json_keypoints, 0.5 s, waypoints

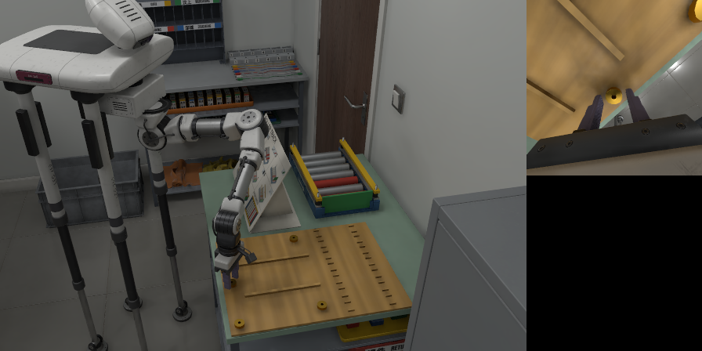R 636 -310 34, 0 -1 -100, -8 -100 0, 41. Base. Camera 1137 -1371 1169, -29 79 -54, 94 33 -2
{"arm": {"points": [635.7, -309.6, 153.8, 638.2, -279.7, 33.6, 633.3, -340.7, 33.9]}, "base": [0.0, 0.0, 0.000]}

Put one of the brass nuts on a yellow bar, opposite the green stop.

{"arm": {"points": [636.6, -309.6, 145.3, 638.4, -290.8, 25.2, 635.2, -329.8, 25.4]}, "base": [0.0, 0.1, 0.000]}
